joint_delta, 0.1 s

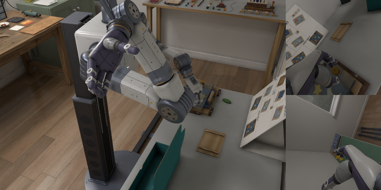R joints 79 13 14 131 108 107 -96, 301 -533 645, 66 -75 5, -62 -58 -53, 96, tips 15 -12 123, 21 106 124, 4 106 125, -13 107 122, -28 104 102. L joints 0 46 -28 131 32 -66 15, 393 172 52, 0 0 -100, -84 55 0, 35, tips 15 -22 125, 24 -71 125, 6 -72 125, -10 -40 64, -22 -40 57. Torso joints 720. Base. Camera 524 -985 940, -27 76 -59, 95 31 -3

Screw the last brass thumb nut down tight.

R499500501500501499501500 L451354503534212330739494t500494500i500505500m501505500r500500502l501501503 B500500500
